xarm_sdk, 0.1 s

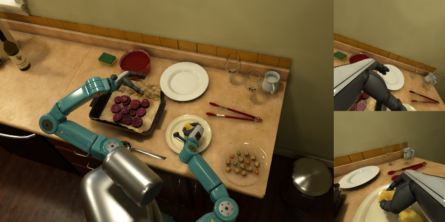R 468 256 65, -10 77 -63, 99 11 -1, 14, tips 16 25 124, 16 65 125, 6 44 68. L 342 434 299, 71 -47 -53, -41 -88 23, 96, tips 15 12 123, 21 -106 124, 4 -106 125. Camera 192 -435 1421, 14 52 -84, 89 -43 -12
right.set_servo_cartesian([467.7, 255.8, 65.3, -178.8, -51.1, 95.6])
right.set_gripper_position(128)
right.move_thumb(15.6, 25.1, 123.8)
right.move_index(15.6, 65.4, 124.9)
right.move_middle(6.2, 43.7, 67.6)
left.set_servo_cartesian([341.7, 433.7, 298.7, 156.8, -55.0, -5.7])
left.set_gripper_position(850)
left.move_thumb(15.1, 11.9, 123.1)
left.move_index(21.2, -105.6, 124.3)
left.move_middle(4.1, -106.2, 125.3)

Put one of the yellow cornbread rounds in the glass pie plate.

right.set_servo_cartesian([485.1, 209.5, 84.3, -178.7, -51.1, 96.4])
right.set_gripper_position(93)
right.move_thumb(15.7, 27.1, 123.3)
right.move_index(16.2, 62.9, 124.5)
right.move_middle(6.2, 43.8, 67.9)
left.set_servo_cartesian([341.6, 433.5, 298.8, 156.8, -55.0, -5.7])
